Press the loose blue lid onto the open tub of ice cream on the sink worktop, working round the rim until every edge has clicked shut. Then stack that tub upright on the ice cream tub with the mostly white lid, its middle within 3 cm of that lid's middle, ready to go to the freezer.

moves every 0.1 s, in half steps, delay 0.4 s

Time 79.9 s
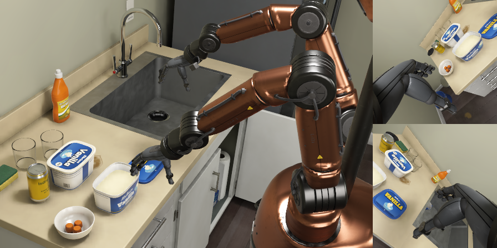C533 R502699606500600500409500542081t513490603i518589604m503590605r489590602e594624578 L493709502499600500591501458081t513510603i518411604m503411605r489410602e572616471

hold
Lt500501500i500498500
Lt500507497i500492496m500495498r500498499
Lt500514493i500486492m500490494r500492496
Lt499517489i500481487m500483488r500488493
Lt500514488i500485489m500487490r500483488
Lt500508492i500491491m500491493r500487490
Lm500494495
Lt500502498m500496497r500496497
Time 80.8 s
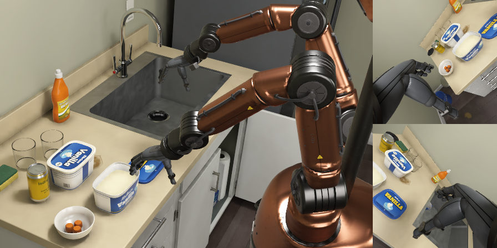C533 R502699606500600500409500542081t513490603i518589604m503590605r489590602e594624578 L493709502499600500591501458081t513520599i518403601m503404602r489405600e572616471

Lt500501499r500498498
R516500509500502500500 L497506518
R539500523500508500500 L494514544
R562498538500512500500 L491524572
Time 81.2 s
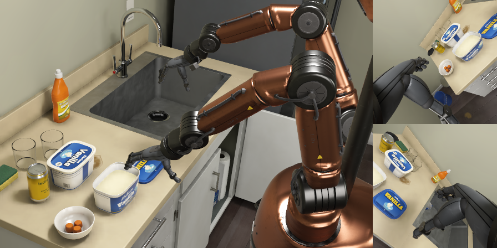C533 R502699606500600500409500542081t513490603i518589604m503590605r489590602e594624578 L493709502499600500591501458081t513530590i518391590m503391592r489390589e572616471

R578498548500514500500 L491532593
R589500555500516500500 L490538603
R590500556500516500500 L488538605
R593500554500516500500 L487538606500500500500
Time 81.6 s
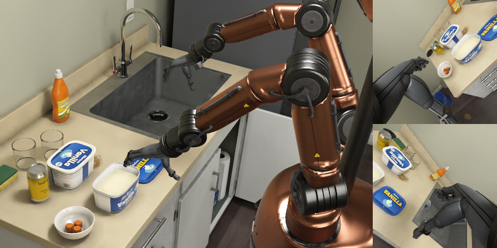C533 R507699609500600500411500545081t513490603i518589604m503590605r489590602e597623578 L492711508499600500591501458081t512531589i518390590m503390591r489389587e570616474

R593500554501518498500 L488536605
R593498554501518498500 L487536606
R593498554500516500500 L488536605
R592500556500516500500 L488538605
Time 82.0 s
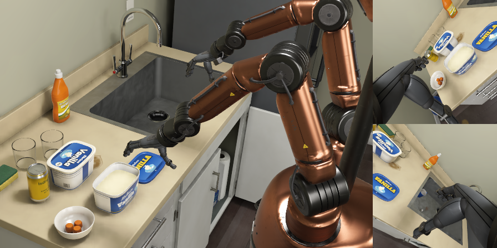C533 R526699621499600500417499555081t513490603i518589604m503590605r489590602e610619581 L489719531500600500591500458081t512531589i518390590m503390591r489389587e562620492

R590500556501518498500 L486536604
R588498551501516498500 L486536604
R584498550500516500500 L488536605
R569500542500514500500 L487536602
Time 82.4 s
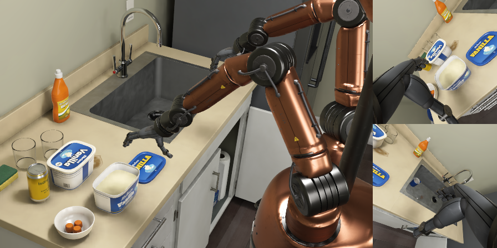C533 R546699633499600500424499565081t513490603i518589604m503590605r489590602e625617584 L487728554500600500591500458081t512531589i518390590m503390591r489389587e559629513

R552500531500510500500 L486536604
R529498516 L485542600500500500500
R512498508501502498500 L486554596
L490568574
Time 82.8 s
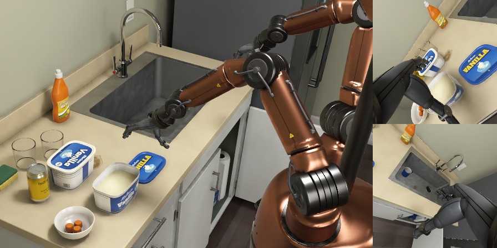C533 R564699644499600500433500574081t513490603i518589604m503590605r489590602e641620589 L484736577500600500591500458081t512531589i518390590m503390591r489389587e560643532

L496580546
L498576522
L500560508
L500538500
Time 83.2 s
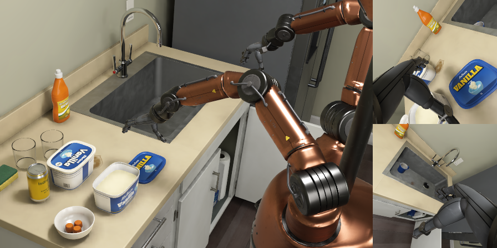C533 R570699647500600500435500576081t513490603i518589604m503590605r489590602e646621590 L481747598501600499591499458081t512531589i518390590m503390591r489389587e561665546

hold
hold
R501500498 L501498498
hold
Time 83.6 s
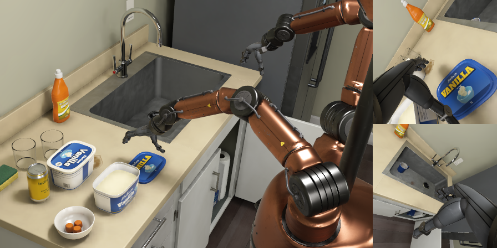C533 R570699647500600500435500576081t513490603i518589604m503590605r489590602e646621590 L481762602500600500591500458081t512531589i518390590m503390591r489389587e558680550

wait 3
L501518502
L502540507
L504558509
L503560511
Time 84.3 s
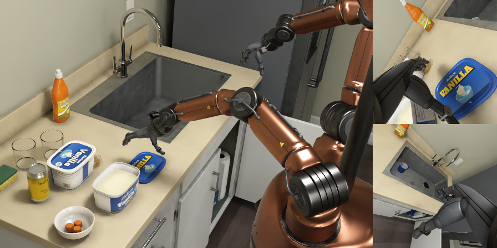C533 R570699647500600500435500576081t513490603i518589604m503590605r489590602e646621590 L481763602500600500591500458081t512531589i518390590m503390591r489389587e558681550

L502556507
L501546502
L502536501
L500530500
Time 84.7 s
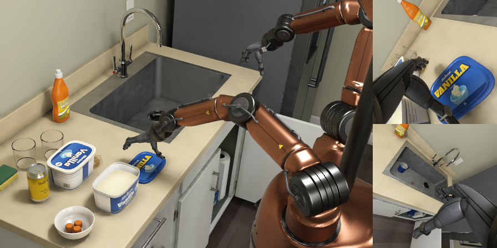C533 R570699647500600500435500576081t513490603i518589604m503590605r489590602e646621590 L481770604500600500591500458081t512531589i518390590m503390591r489389587e557688550

L500518500
hold
hold
Lt500497503i500506505m500506505r500506505
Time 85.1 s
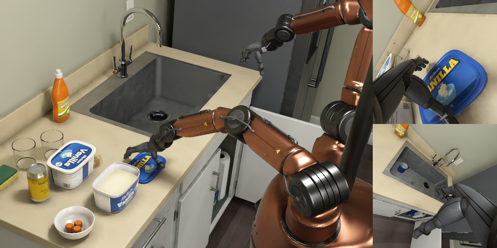C533 R570699647500600500435500576081t513490603i518589604m503590605r489590602e646621590 L482781605500600500591500458081t512531589i518390590m503390591r489389587e555699549

Lt500490509i500512509m500512509r500512510
Lt500489509i500511509m500512509r500512509
Lt500491507i500505504m500505504r500506504
Lt500498502i500500499m500499499
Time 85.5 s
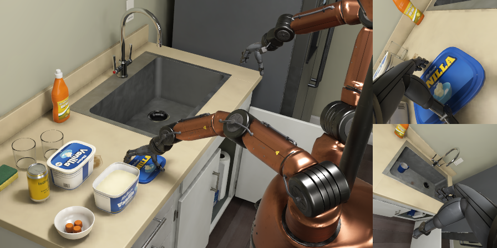C533 R570699647500600500435500576081t513490603i518589604m503590605r489590602e646621590 L482783605500600500591500458081t512531589i518390590m503390591r489389588e555700549

Lt500500498i500501499m500499498
Li500502500
Lt499497501i500504503m500504502r500501500
Lt499495503
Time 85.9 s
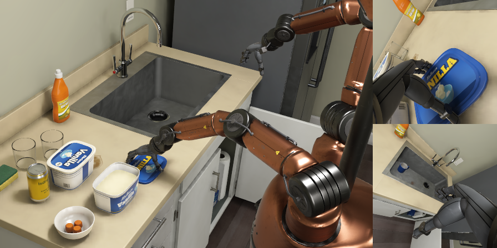C533 R570699647500600500435500576081t513490603i518589604m503590605r489590602e646621590 L482782605500600500591500458081t513526595i518398597m503398599r489399596e555700549

hold
Lt500497502i500503502
L502502499t500497502i500504502
L520502489e523480513
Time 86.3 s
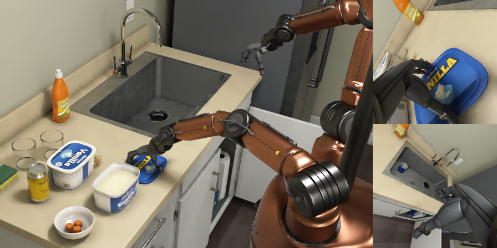C533 R570699647500600500435500576081t513490603i518589604m503590605r489590602e646621590 L482783605500600500591500458081t513527593i518399597m503399598r489399596e555700549

L541502480t500498501
L557502474
L562502471
L562502469
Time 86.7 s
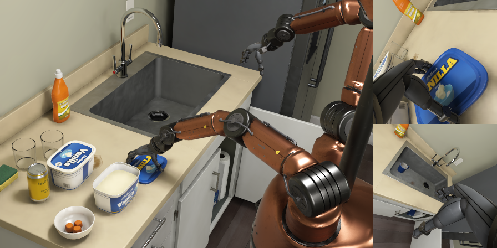C533 R570699647500600500435500576081t513490603i518589604m503590605r489590602e646621590 L482782604500600500591500458081t513524595i518399598m503399599r489399595e555700549

L562502471t500498501i500505503m500504502r500499500
L554502475t500497502
L543502481
L524502488
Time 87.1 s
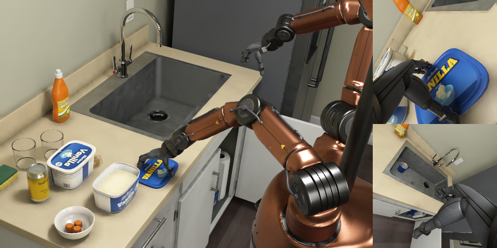C533 R570699647500600500435500576081t513490603i518589604m503590605r489590602e646621590 L494782599500600500591500458081t513523596i518400598m503399599r489399595e563689553

L510502494t499497501i500504501m500503501r500501501
Lt500496502i500505502m500504502
L501504498i500505502
Lr500501500
